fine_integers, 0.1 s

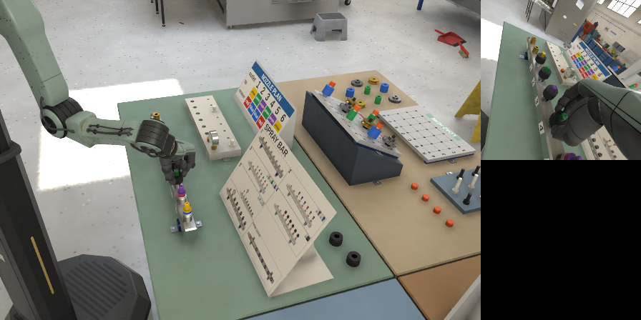R 235 -395 115, 0 0 -100, 98 19 0, 28, tips 19 33 148, 31 80 150, 7 80 149, -13 49 75. Base. Camera -505 -1129 977, 66 44 -61, 58 -82 3
23538,-39542,11537,-19924,-24248,-60,2789,1880,3335,14809,3092,8038,14951,748,8031,14940,-1333,4887,7467,0,0,0

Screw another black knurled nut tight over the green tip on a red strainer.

23584,-39496,11533,-23479,-20840,17,1297,2245,6442,13730,2859,6501,14499,761,6443,14342,-1333,4937,7169,-13,0,2
